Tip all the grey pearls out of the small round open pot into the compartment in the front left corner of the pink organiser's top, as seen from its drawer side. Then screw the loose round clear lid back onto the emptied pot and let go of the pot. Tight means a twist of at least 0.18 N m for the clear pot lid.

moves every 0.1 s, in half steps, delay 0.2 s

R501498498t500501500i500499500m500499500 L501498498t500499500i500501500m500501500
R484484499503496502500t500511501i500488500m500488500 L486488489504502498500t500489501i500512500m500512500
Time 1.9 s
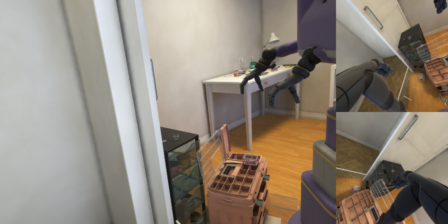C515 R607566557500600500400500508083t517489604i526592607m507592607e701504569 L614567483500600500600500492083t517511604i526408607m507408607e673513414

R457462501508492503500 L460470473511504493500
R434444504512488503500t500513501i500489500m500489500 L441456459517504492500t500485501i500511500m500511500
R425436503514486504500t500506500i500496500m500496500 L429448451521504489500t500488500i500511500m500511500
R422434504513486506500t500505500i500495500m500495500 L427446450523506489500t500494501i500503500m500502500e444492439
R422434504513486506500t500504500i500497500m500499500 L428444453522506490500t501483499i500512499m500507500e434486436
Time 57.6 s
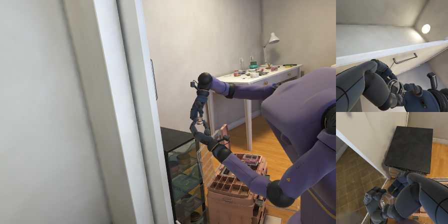C515 R528585522501563423452568555029t516518605i526562606m507562606e587570594 L526589516499437577597517515027t516485606i526443607m507443607e584632425

R501498498501506491500 L504496498500482523500t503477494i500517493m500510496e475476506
R503498499501508491500 L504496500500480523500t503474493i500518492m500511496e471474508
R501496498499510490500 L503496499500480523500t503471492i500520491m500512496e474474512
R501496498499508490500 L503496499500482523500e477474514
R502496497501508491500 L504496498500482526500t501472492e479472515
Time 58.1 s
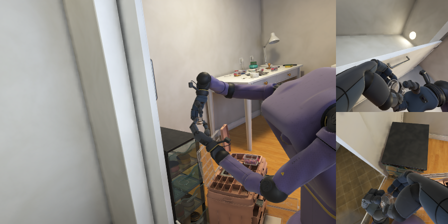C515 R528585522501563423461571558029t515518605i526562606m507562606e586569593 L527589516498437578589534530026t518485605i526443607m507443607e579627426

R502498497502508489500 L503496499501480524500t500472492e481474519
R501498498500508488500 L503496499500480523500e483474520
R502498497499508490500t505524492i500481493m500489497 L503494502500482523500e485472521
R502498497501508491500 L504494500500482523500
R502498497501508491500 L503496502499484521500t498472492e491478522
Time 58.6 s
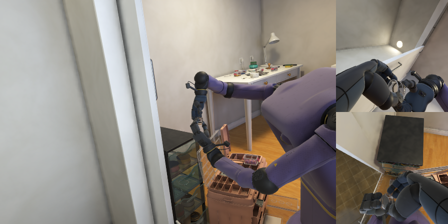C515 R528585522501563423472575561021t513522604i526559606m507559606e585568591 L527589516499436577573552544026t520485606i526443607m507443607e574621429

R503498495500506493500t508526491i500484494m500492498 L503496502499488516500
L503494502499492509500
Lt495472492
R500496496
hold
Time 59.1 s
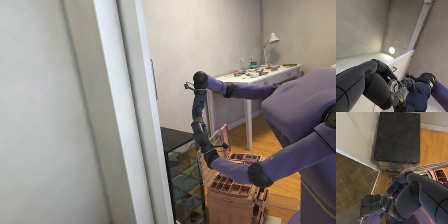C515 R528585522501563423479576562020t512522605i526557606m507558606e584567590 L527588516499436577560561552026t522485606i526443607m507443607e571617433

Rt507520494i500488495m500494498 Lt494472492
Rt502507499i500496499m500498500
Rt500499500i500501500m500501500
Rt500497500i500503500m500503500 Lt493472492
Rt501494500i500505500m500505500
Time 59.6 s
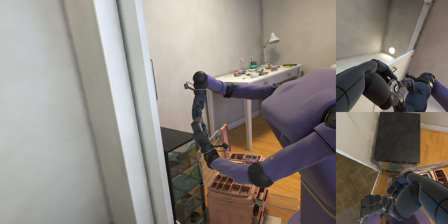C515 R528585523501563423479576562021t512522605i526558606m507558606e583567590 L527588516499436577560561552026t521485606i526443607m507443607e571617433

Rt504488500i500507500m500510500
R503498495t506488501i500506500m500510500
Rt507489501m500509500
Rt503498501m500503500 Lt499478495i500515494m500509497
Rt501502500m500499500 Lt499480495i500514495
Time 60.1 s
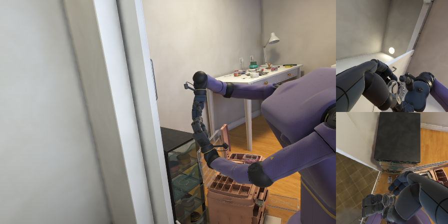C515 R528585522501563423479576562042t515511605i526568606m507568606e583567590 L527588516499436577559562552026t515485606i526443607m507443607e571616433

hold
hold
hold
R503498499t499505500i500495500m500495500
R504500500
R503500502t500505500 Lt501479495
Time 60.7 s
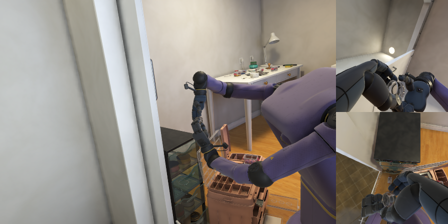C515 R528585522501563423479576562041t517511605i526568606m507568606e583567590 L527588516499436577560562552027t514486605i526443607m507443607e572616433

Rt500504500i500495500m500501500
R501498498t500499500
Ri500495500
Rt500505499i500496499m500498499
Rt501513498i500493498m500497499
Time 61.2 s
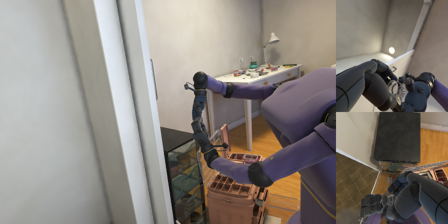C515 R528585522501563423479576562034t517515605i526564606m507564606e584568590 L527588516499436577560562552027t515486605i526443607m507443607e572617433

Ri500493498
Rm500497499
Rt501511498i500492498m500496499 Lt501484497i500510496m500506498
Rt501512498i500491498 Lt500494499i500504499m500502499
Lt500501500i500499500m500499500
Lt500503500i500497500m500497500
Rm500496499 Lt500505500i500495500m500495500
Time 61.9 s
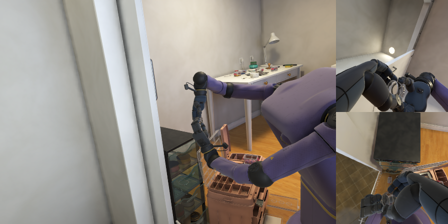C515 R528585522501563423480576562031t517517605i526563606m507563606e584568590 L527588516499436577560561552028t515487605i526443607m507443607e572617433

Rt501513498i500491498 Lt501507500i500489500m500487500
Lt501504500
Rm500495499 Lt501498500m500493499
Rt500514497i500490497 Lt501496500
hold
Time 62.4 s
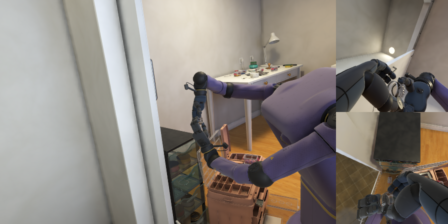C515 R528585522501563423479576562030t517517605i526563606m507563606e584568590 L527588516499436577560561552045t515493605i526432607m507432607e572617433

hold
Ri500489497
Rt501515497
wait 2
L503516476e492496483
R499500502502500501500 L503532457e491500466
R487512513509500501500 L506534459
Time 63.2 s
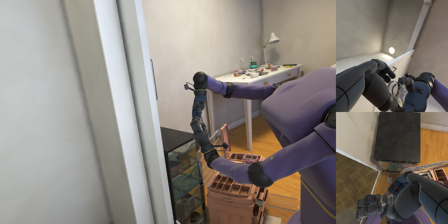C515 R528585522501563423479576562030t516517605i526563606m507563606e584568590 L527588516499436577560561552044t516489605i526430607m507430607e572617433

R473526528519498500500e492494490 L512526472
R460538541527496502500 L508514486
R451544549533494504500
R450548554536494503500
R454544551536494503500
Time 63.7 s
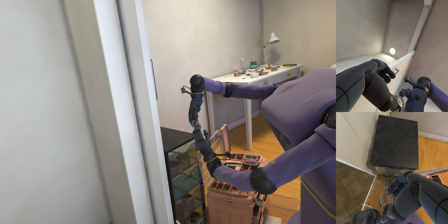C515 R522591528502573431478567570030t516517605i526563606m507563606e582567589 L528596508499436577560561552044t516489605i526430607m507430607e571619426

R459538555533496504500
R465534556533496504500
R471528558536494503500
R477522556536494503500 L504496498
R481518557535494505500e495494492
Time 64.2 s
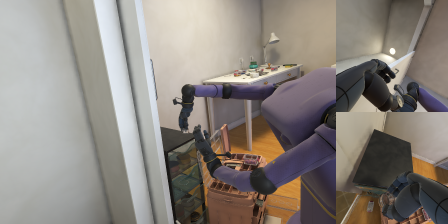C515 R510604544503591458472541587030t516517605i526563606m507563606e579567584 L528596508499436577560562552044t516489605i526430607m507430607e571619426

R486516560533496504500
R487516558531496503500
R490522550528496504500
R495530530518498502500
R499536513509498501500
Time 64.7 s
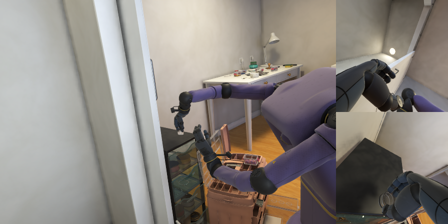C515 R504611562502599489466511594030t516517605i526563606m507563606e578566583 L528596508499436577560562552044t516489605i526430607m507430607e571619426

R501530503
R503520499
R503512499
R501510498
hold
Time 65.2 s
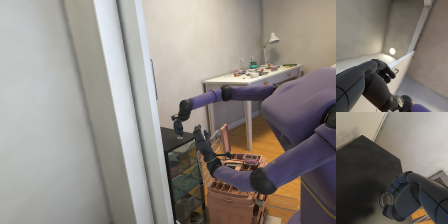C515 R503619566501600498465502594030t516517605i526563606m507563606e578570583 L528596508499436577560562552044t516489605i526430607m507430607e571619426

R504504498
hold
hold
Rt501511498i500492498m500496499
Rt500504500i500497500m500499500
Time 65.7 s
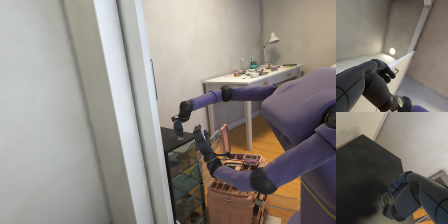C515 R503620566500600498465502594030t517517605i526563606m507563606e578571583 L528596508499436577560562552044t516489605i526430607m507430607e571619426

Rt500499500i500501500m500501500
Rt500497500i500503500m500503500
R503502499t500495500i500505500m500505500
Rt500494500i500506500m500506500
Rt500496500
Ri500502500m500502500
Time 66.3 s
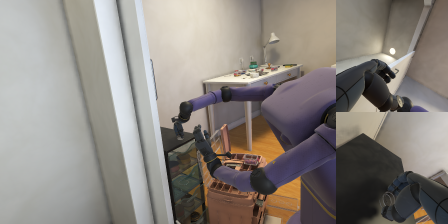C515 R503621566501600498465502593038t516513605i526567606m507567606e578571583 L528596508499436577560561552044t516489605i526430607m507430607e571619426

R503490499
R503466499
R503440499e497472493
R501422498e498462492
R502416497e496464491
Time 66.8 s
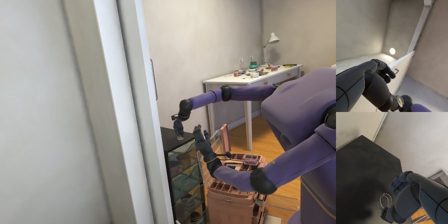C515 R503617567501600498465502594044t516511605i526570606m507570606e578570583 L528596508499436577560562552044t516489605i526430607m507430607e571619426

R501428498e496472491
R503446499
R503468499
R503488499
hold
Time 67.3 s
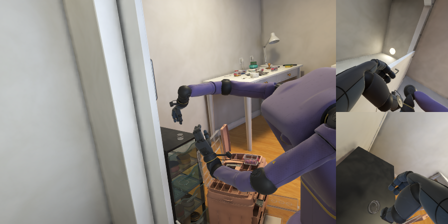C515 R503599566501600498465502594044t516511605i526570606m507570606e579561582 L528596508499436577560562552044t516489605i526430607m507430607e571619426

hold
hold
hold
hold
hold
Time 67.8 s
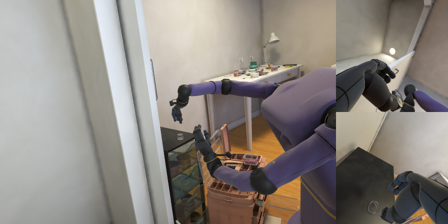C515 R503598566501600498465502594044t516511605i526570606m507570606e579560582 L528596508499436577560562552044t516489605i526430607m507430607e571619426

hold
hold
hold
hold
hold
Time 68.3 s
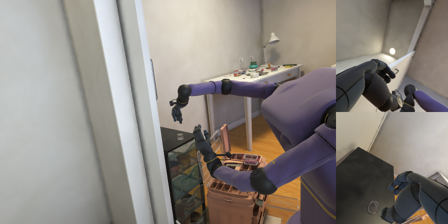C515 R503599566501600498465502594044t516511605i526570606m507570606e579560582 L528596508499436577560562552044t516489605i526430607m507430607e571619426

done
